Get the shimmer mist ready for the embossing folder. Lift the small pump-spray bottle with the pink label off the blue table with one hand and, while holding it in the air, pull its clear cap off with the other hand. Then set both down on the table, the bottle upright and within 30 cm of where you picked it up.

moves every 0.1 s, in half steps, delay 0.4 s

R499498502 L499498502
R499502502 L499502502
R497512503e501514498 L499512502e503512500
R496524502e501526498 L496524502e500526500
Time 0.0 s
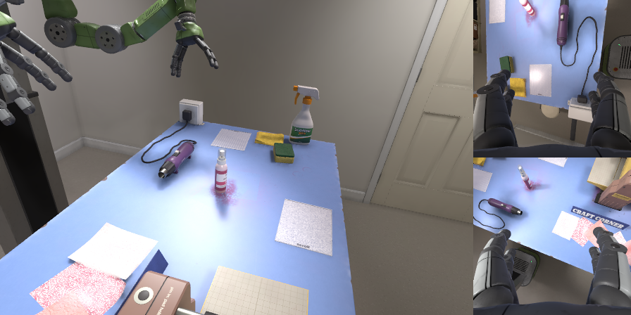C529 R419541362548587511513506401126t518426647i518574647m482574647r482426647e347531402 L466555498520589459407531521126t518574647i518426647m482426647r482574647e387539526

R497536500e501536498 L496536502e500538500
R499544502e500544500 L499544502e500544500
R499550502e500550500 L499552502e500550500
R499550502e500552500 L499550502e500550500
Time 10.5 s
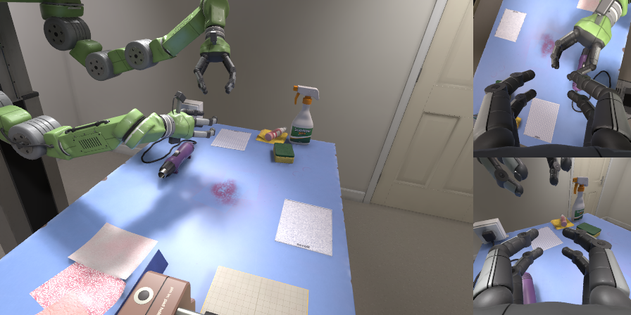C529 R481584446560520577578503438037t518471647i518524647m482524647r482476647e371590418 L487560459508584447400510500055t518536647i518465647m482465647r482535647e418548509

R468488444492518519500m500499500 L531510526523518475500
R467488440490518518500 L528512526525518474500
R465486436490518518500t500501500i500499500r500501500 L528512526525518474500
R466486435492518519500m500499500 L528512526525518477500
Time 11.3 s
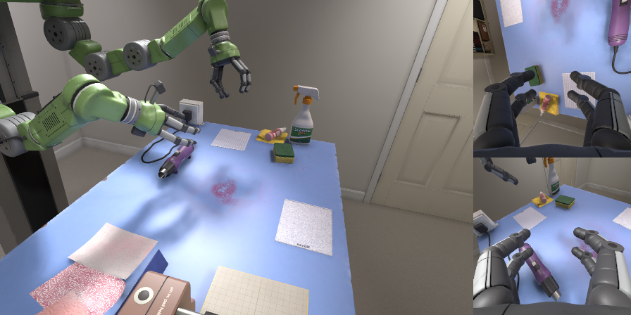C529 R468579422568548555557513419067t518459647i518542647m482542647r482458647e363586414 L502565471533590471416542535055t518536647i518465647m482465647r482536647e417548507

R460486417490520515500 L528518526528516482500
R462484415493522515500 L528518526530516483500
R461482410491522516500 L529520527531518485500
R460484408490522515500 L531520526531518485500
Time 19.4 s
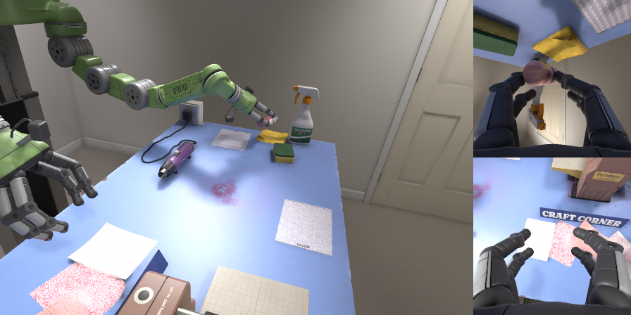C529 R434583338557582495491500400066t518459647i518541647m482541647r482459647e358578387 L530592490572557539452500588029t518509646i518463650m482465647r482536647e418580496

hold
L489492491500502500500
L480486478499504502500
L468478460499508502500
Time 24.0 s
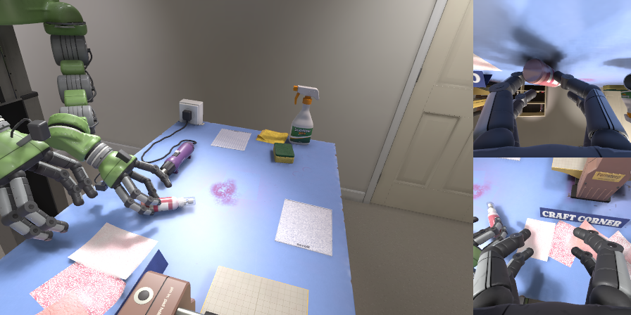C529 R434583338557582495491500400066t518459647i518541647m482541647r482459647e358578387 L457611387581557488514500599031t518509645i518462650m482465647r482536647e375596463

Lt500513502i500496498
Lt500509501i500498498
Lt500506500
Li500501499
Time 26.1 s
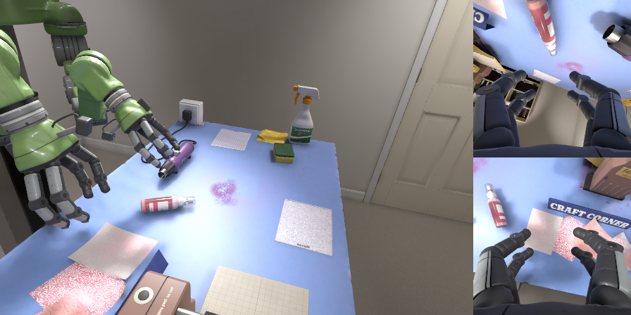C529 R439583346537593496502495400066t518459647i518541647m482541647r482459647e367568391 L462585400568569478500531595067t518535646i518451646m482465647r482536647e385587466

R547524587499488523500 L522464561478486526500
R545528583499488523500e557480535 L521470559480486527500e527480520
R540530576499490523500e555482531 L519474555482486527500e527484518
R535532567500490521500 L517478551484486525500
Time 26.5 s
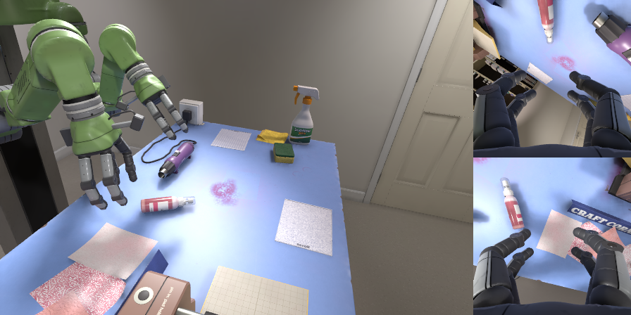C529 R448586361520598496510493401066t518459647i518541647m482541647r482459647e376561399 L467575412558576471485545588067t518535646i518451646m482465647r482536647e394582472

R525528548500490518500 L514484543485488524500
R514524533501492514500 L508490533488490521500
R506516518501494511500 L505496522491492516500
R502510510501496508500 L500496516494494510500
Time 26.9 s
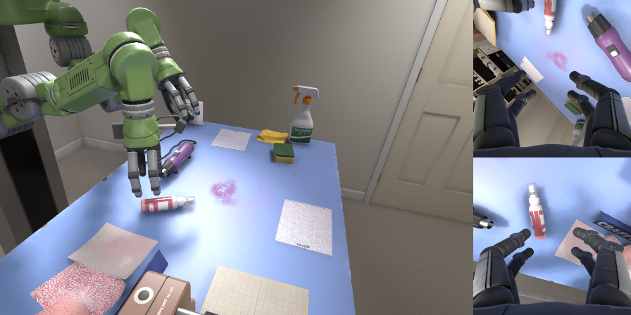C529 R457592378503600496519496402066t518459647i518541647m482541647r482459647e387556407 L471569424547581465467553578067t518535646i518451646m482465647r482536647e403577478

hold
hold
hold
hold
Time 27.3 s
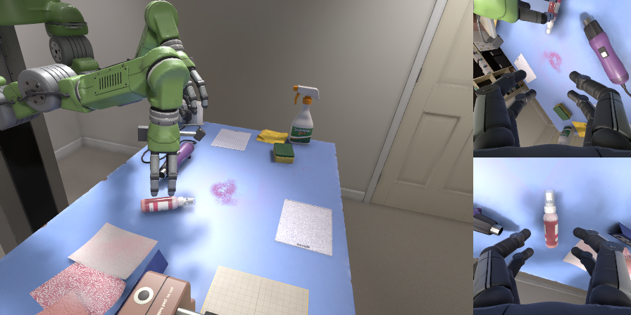C529 R461598386491600497525499403066t518459647i518541647m482541647r482459647e394552410 L474567431537584460453554570067t518535646i518451646m482465647r482536647e409573484

R496500502
hold
L497500503
hold
hold
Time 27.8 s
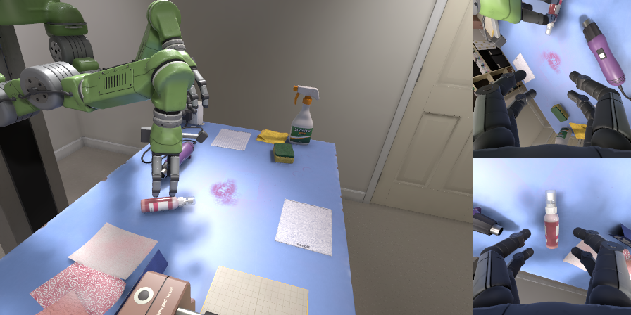C529 R462598386490599497526499403066t518459647i518541647m482541647r482459647e395551410 L474567431536584460451554569067t518535646i518451646m482465647r482536647e409573484

hold
R495514503t500505500i500495500m500495500r500505500
R495532503
R495546503t500505500i500495500m500495500r500505500
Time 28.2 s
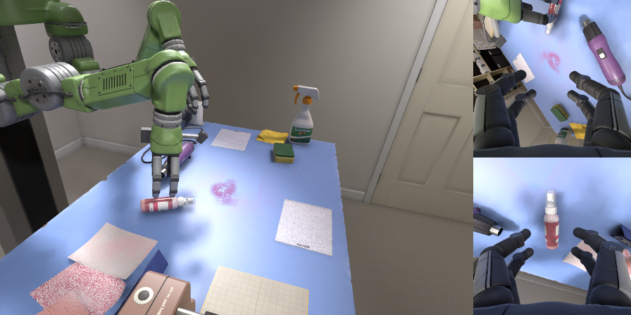C529 R462599386490599497526499403066t518459647i518541647m482541647r482459647e395552410 L474567431536584460451554569067t518535646i518451646m482465647r482536647e409573484

R496548502t500505500i500495500m500495500r500505500e503546497 Le502500501
R496546502502500501500t500505500i500495500m500495500r500505500e503544497 Le500500503
R496538502t500505500i500495500m500495500r500505500e503534497 Le500498503
R496524502t500505500i500495500m500494500r500506500
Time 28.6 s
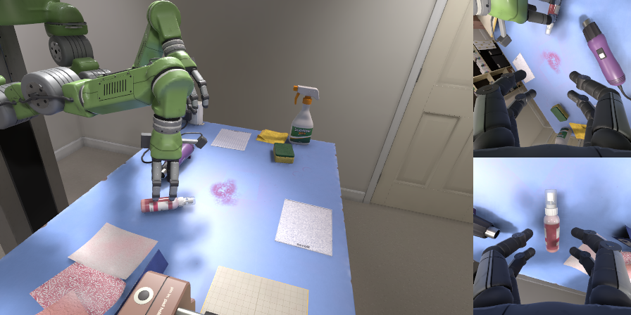C529 R461603386490599497526499403058t518463647i518538647m482538647r482462647e395554410 L474567431536584460451554569067t518535646i518451646m482465647r482536647e409573484

R495516503t500505500i500495500m500494500r500506500
Rt500505500i500495500m500494500r500506500
R497500503t500505500i500494500m500494500r500506500
Rt500505500i500494500m500494500r500506500
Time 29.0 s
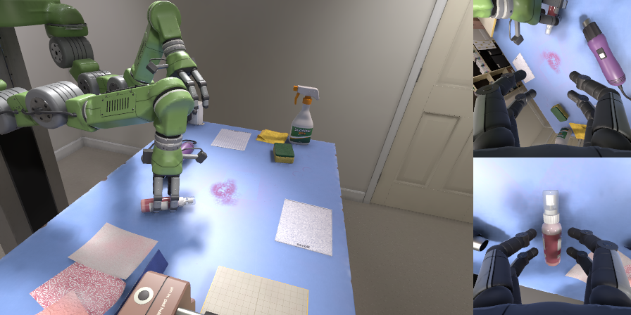C529 R461612386489599497526500403047t518469647i518532647m482532647r482468647e395563410 L474568431536584460451554569067t518535646i518451646m482465647r482536647e409573485

Rt500505500i500494500m500494500r500506500
Rt500505500i500494500m500494500r500506500
Rt500501499i500498499m500497499r500503499
Rt500516494i500476491m500476490r500525490
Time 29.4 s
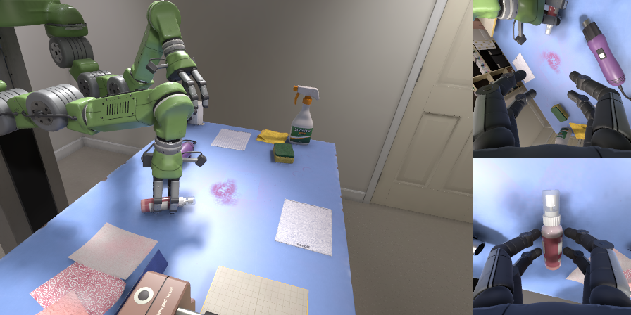C529 R461614386489599497526500403035t518475647i518526647m482525647r482475647e395565410 L474567431536584460451554569067t518535646i518451646m482465647r482536647e409573485

Rt500531484i500457475m500457474r500543474
R496498502t500540476i500447462m500447461r500553460
R493496502
Rt500538477r500552462
Rr500551463
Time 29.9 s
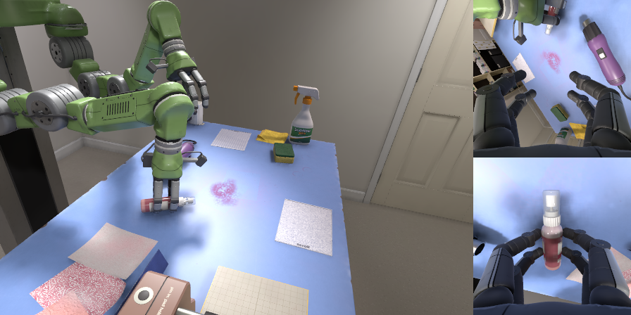C529 R461614386489599497526500403028t518478646i518522647m482522647r482478647e395565410 L474567431536584460451554569067t518535646i518451646m482465647r482536647e409573485

hold
hold
R497486503500500497500 L499496507498496506500t500498500i500506500m500502500r500497500
R496470505501498493500 L500492513494492510500i500512500
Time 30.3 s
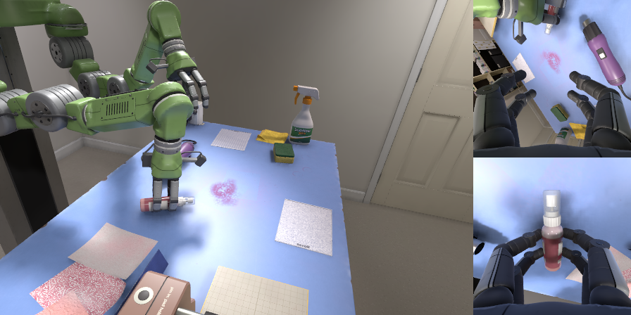C529 R461614386489599497526500403025t518480645i518521646m482521646r482480646e394565410 L474567431536584460451554569067t518535646i518451646m482465647r482536647e409573485

R496454507504494485500 L500488521491486516500i500513500r500498500
R497442513507490480500 L502486525488484521500i500502500r500498499
R497440519509486474500e487498500 L502484525488482524500t500495499i500504499m500509498r500492498e515472523
R499444526510486469500 L502486525488480524500t500500501i500505500m500501500r500500499
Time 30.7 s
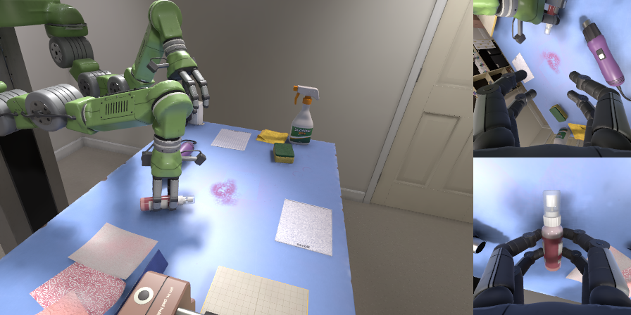C529 R461612386490600497526500404025t518480645i518521646m482521646r482480646e394564410 L474567432535585460449553568064t518534646i518454646m482465647r482535647e409572485

R500454528513484466500 L499488523489480522500t500501500m500499500r500502500
R500462531514484468500 L499490520489482522500r500504501
R504464532516484466500 L500488518490484521500t500501500
R504470535517484467500 L501490517492484519500
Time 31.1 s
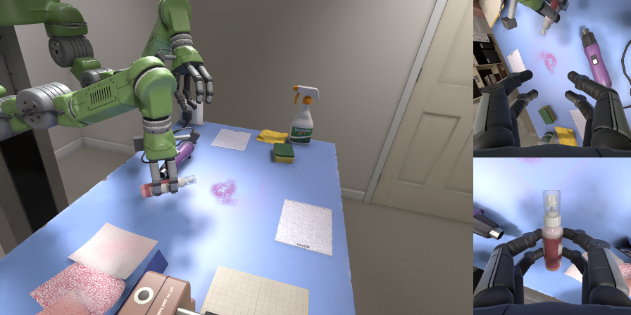C529 R462601389506600503534500406025t518480645i518521646m482521646r482480646e389564410 L475564436527586457433549556052t518531646i518462646m482470646r482529646e412568489

R506476536517484470500 L498492514493484518500
R505478538517484470500 L497492513491486516500
R506480539519484469500 L498492512493486515500
R506482539520484470500 L498494512494486516500
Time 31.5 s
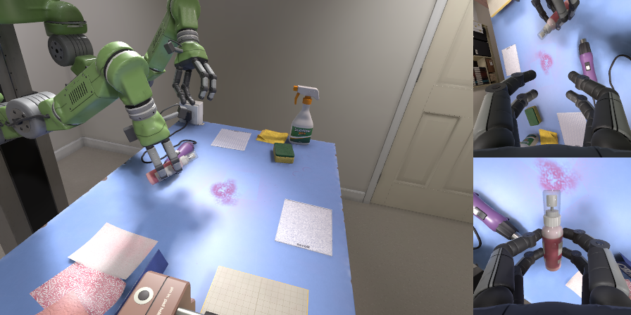C529 R463593395530594514544500410025t518480645i518521646m482521646r482480646e381570410 L475562440519586453420541543050t518533647i518467646m482467646r482533646e415564492

R508486541520484470500 L498494512494486516500
R508488543522484471500 L498494512494488516500
R508492543522484471500 L498494509494488516500e502482513
R508492543525484471500 L498494509493488515500e500484513
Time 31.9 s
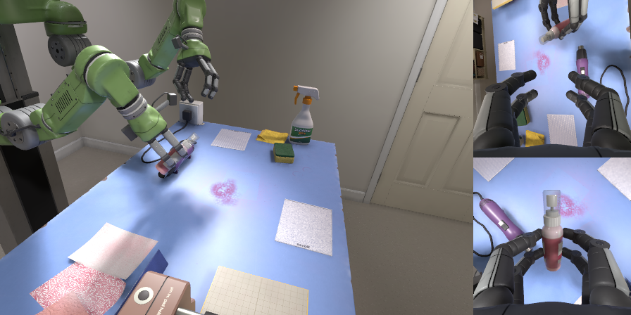C529 R465589404547583530554500416025t518480645i518521646m482521646r482480646e376578409 L475561442514586451411533532050t518533647i518467646m482467646r482533646e416562495

R508494546525484471500e485536503 L498496509494488513500e506494508
R510494547525484474500 L498496506496488515500
R511494549525484474500 L498496506496488515500
R510500550526484475500 L498498506496488515500
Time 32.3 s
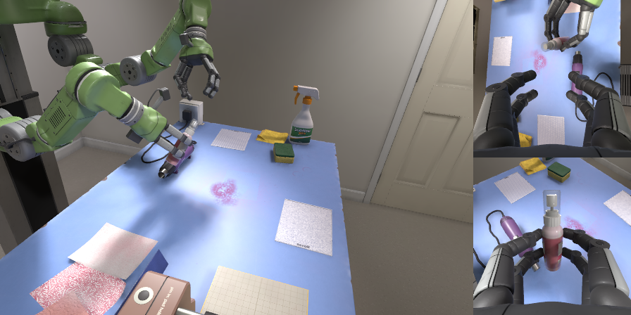C529 R468586413558566548564500423025t518480645i518521646m482521646r482480646e372586409 L475560443508585448405523522050t518533647i518467646m482467646r482533646e417559497

R510500550526484475500 L498496506496490515500
R510498550528484476500 L498496506496490515500
R509500545525486479500 L496498505497490513500
R509502539523488482500 L496498502497492510500
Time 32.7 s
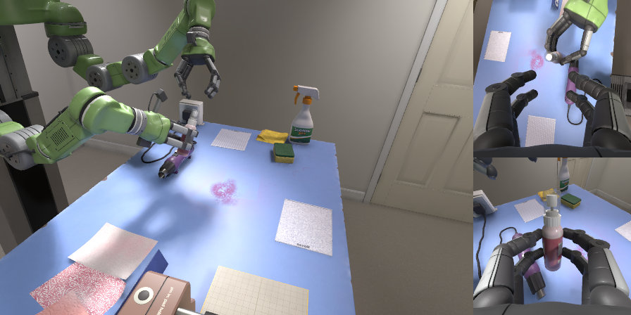C529 R471585423562544565572500431025t518480645i518521646m482521646r482480646e370593410 L475560444504584446402513513050t518533647i518467646m482467646r482533646e418558499

R506500534517490486500 L496498502496494507500
R502500525513492490500 L497498503498496506500
R501500514508496494500
hold
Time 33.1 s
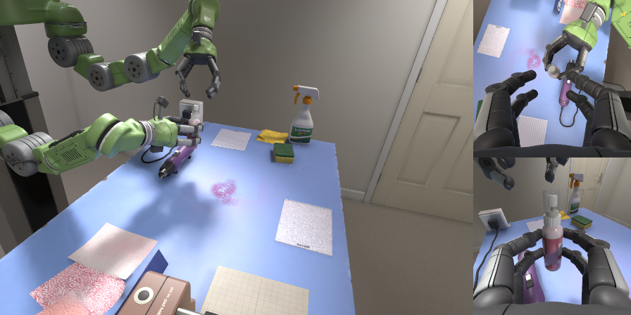C529 R473584433560521577579500439025t518480645i518521646m482521646r482480646e369599412 L475560444499583444400503506050t518533647i518467646m482467646r482533646e420557500

hold
hold
hold
hold
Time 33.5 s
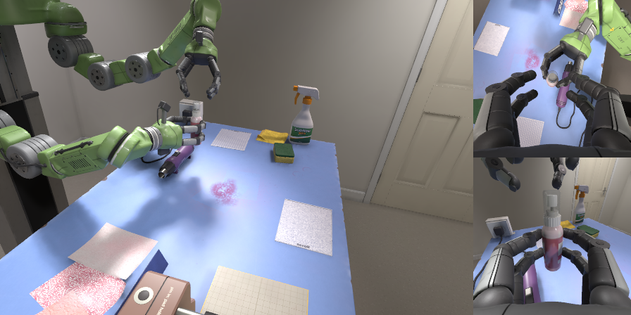C529 R474585438557511581582500442025t518480645i518521646m482521646r482480646e369602413 L475560444498582443400500503050t518533647i518467646m482467646r482533646e420557501

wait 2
L494508485t500495500i500505500m500505500r500495500
L495520469
R498498499 L495524462500500503500t500495500m500505500r500495500
L496520468t500498500i500501500m500501500r500499500
L497516476t500490498i500513497m500513497r500487497
L494510485t500499500i500502500m500502500r500498500
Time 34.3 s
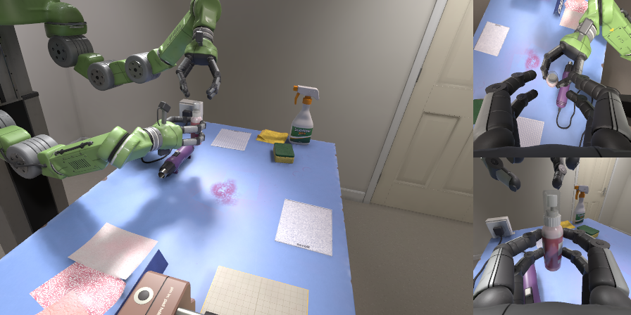C529 R474585437557511581582500442025t518480645i518521646m482521646r482480646e369602413 L475560444498582443400500503049t518533647i518467646m482467646r482533646e420558500

Lt500494498i500508498m500508498r500492498
L496500502t500504501i500496502m500496502r500504502
Li500497501m500496501r500503501
hold
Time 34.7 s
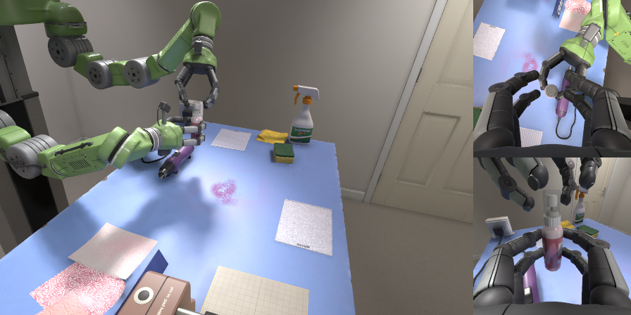C529 R474585437557511581582500442025t518480645i518521646m482521646r482480646e369602413 L475565437497582443400498504039t518527647i518472646m482472646r482528646e421561496

Lm500511500r500491500
Lm500522492r500478493
Lm500522492r500478492
Lm500504501r500478490
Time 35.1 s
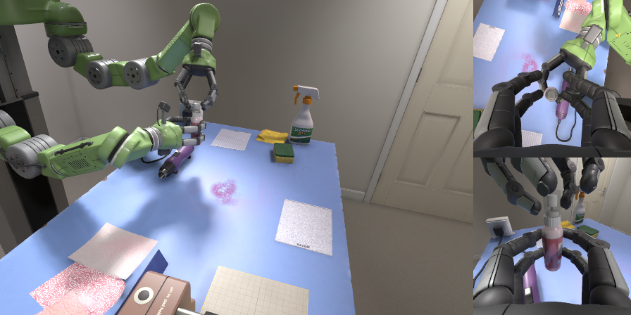C529 R474585437557511581582500442025t518480645i518521646m482521646r482480646e369602413 L475566435497582443400499503033t518525646i518476646m482476646r482524646e420561495

Ri500448461r500551464 Lm500521490r500478490
Lr500479490
Lm500523489r500479489
hold
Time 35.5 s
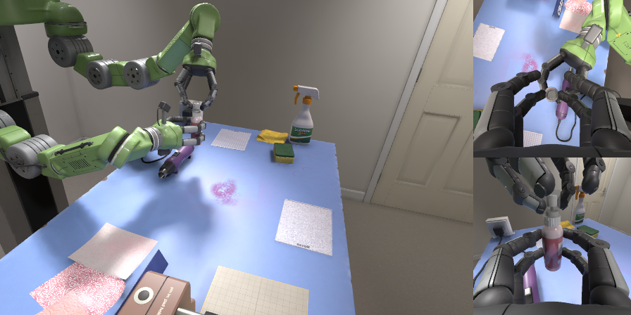C529 R474585437557511581582500442025t518480645i518521646m482521646r482480646e369602413 L475566435497582443400499504035t518526647i518474646m482483645r482516645e420561495

Lr500478489
hold
hold
hold
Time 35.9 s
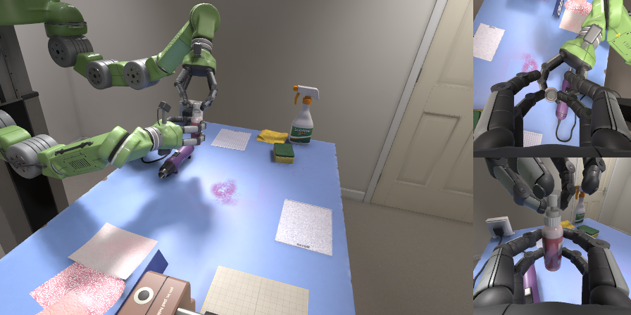C529 R474585437557511581582500442025t518480645i518521646m482521646r482480646e370602413 L475566435497582443400499504036t518526647i518474646m482483646r482515645e420561495

hold
hold
L497496503
hold
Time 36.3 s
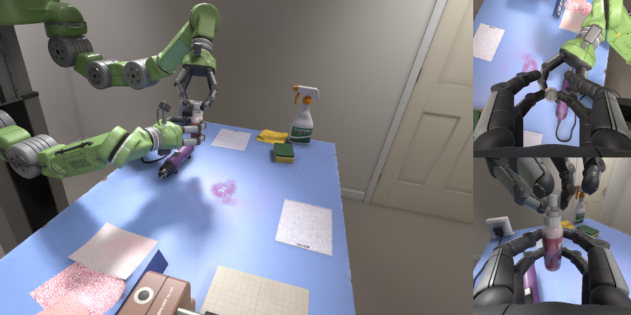C529 R474585437557511581582500442025t518480645i518521646m482521646r482480646e370602413 L475566435497582443400499504036t518526647i518474646m482483646r482515645e420561495

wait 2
R497502500 L497490503
R497506500 L497484503
R496512502 L496476502
R496518502 L497470503
R496512502 L497470503
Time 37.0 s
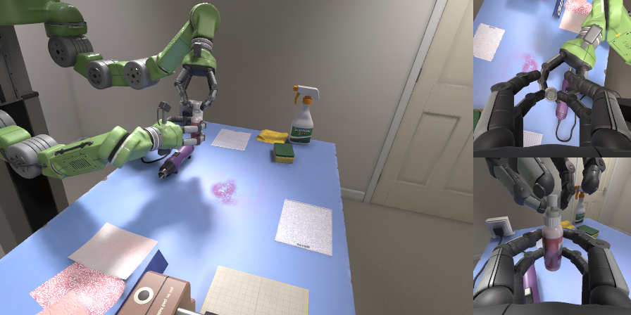C529 R474584437557511581582500442025t518480645i518521646m482521646r482480646e370602413 L475566435497582443400499504036t518526647i518474646m482483646r482515645e420561495

R499508502 L497476503
R499510502 L496478502
R499506502 L497484503
L497490503
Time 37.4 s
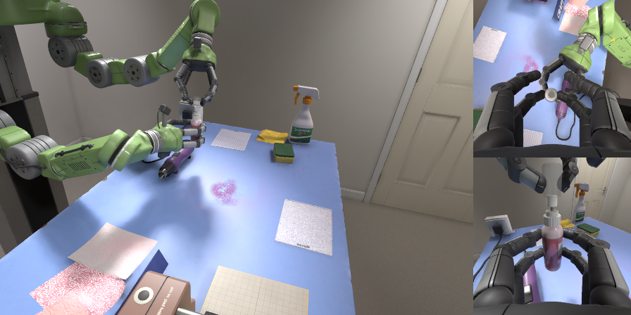C529 R474587437557511581582500442025t518480645i518521646m482521646r482480646e369603413 L475562435497582442400499504036t518526647i518474646m482483645r482515644e421558495

hold
L495498503
hold
hold
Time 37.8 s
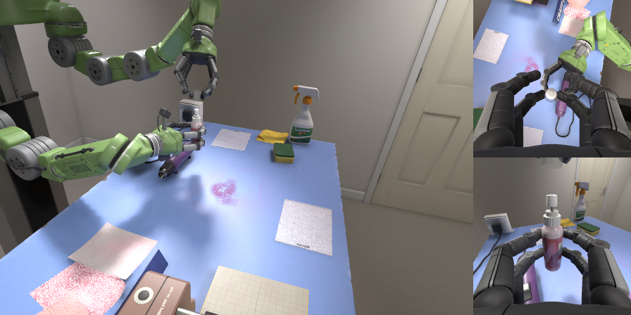C529 R474589437557511581582500442025t518480645i518521646m482521646r482480646e369603413 L475558435497582443400499503036t518526647i518474646m482483645r482515644e421554495

hold
hold
L496500502
hold
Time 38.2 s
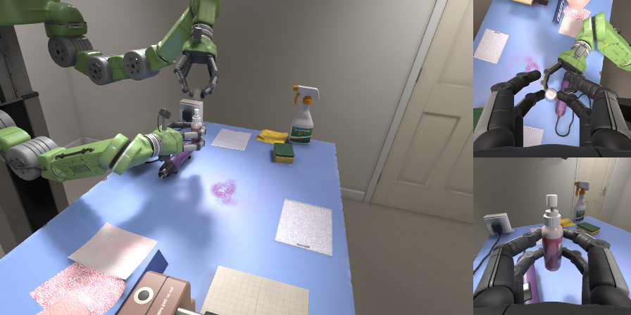C529 R474589437557511581582500442025t518480645i518521646m482521646r482480646e369603413 L475557435497582443400499503036t518526647i518474646m482483645r482515644e421553495

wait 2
R508500496 L498510521500496500500
R519502490 L498526543500492500500
R529502488 L498544567500490500500
R533502486 L497556584500490500500
R534504484 L495564593500490500500
R531504485 L491568592500492500500
